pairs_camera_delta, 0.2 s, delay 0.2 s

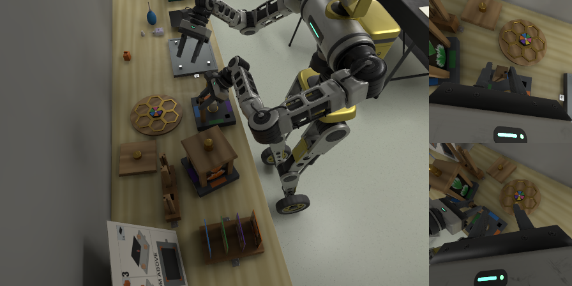R -107 -327 1060, -36 89 27, -86 -43 27, 54. L -54 -156 1087, -66 53 53, -22 -82 53, 36. Base. Camera 972, -1 -54 -84

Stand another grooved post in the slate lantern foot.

R: position x=+0 y=+0 z=+0 | L: position x=-4 y=-18 z=-63 rotation rx=+0.0 ry=-0.2 rz=+0.2 | base forward=+0 left=+0 turn_left=+0.0
